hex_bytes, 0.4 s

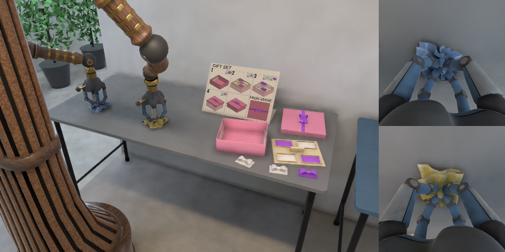R -214 841 1473, 0 100 1, -10 -1 99, 14, tips 0 -22 174, 12 -3 175, 0 12 176, -15 -2 175. L -589 841 1675, 0 100 0, -99 0 -16, 7, tips 0 13 176, 16 0 175, 0 -13 175, -18 0 174. Base. Camera 858, -1 52 86, 100 3 0

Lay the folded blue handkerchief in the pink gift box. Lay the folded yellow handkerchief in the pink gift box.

7F67FD6BB800800800FFF8008008008008008008008008008008008007FB7FB6B7800800800FFF800800800800800800800800800800800800800800800
